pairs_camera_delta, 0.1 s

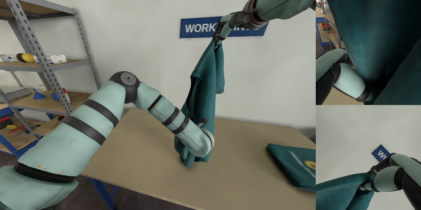R 197 -206 365, -7 43 90, -12 -90 42, 0, tips 13 36 106, 19 43 106, 3 39 105. L 113 129 543, 35 24 91, 89 21 -40, 41, tips 13 -13 105, 18 -66 106, 3 -66 105. Base. Head 22 28. Camera 707, -1 -87 -50

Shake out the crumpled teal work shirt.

R: position x=+0 y=+0 z=+0 thumb thumb_x=+4 thumb_y=+39 thumb_z=-23 index index_x=-5 index_y=-27 index_z=-16 middle middle_x=+2 middle_y=-12 middle_z=-7 | L: position x=+0 y=+0 z=+0 grip=-8 thumb thumb_x=+0 thumb_y=-4 thumb_z=+0 index index_x=+0 index_y=+6 index_z=+0 middle middle_x=+0 middle_y=+4 middle_z=+0
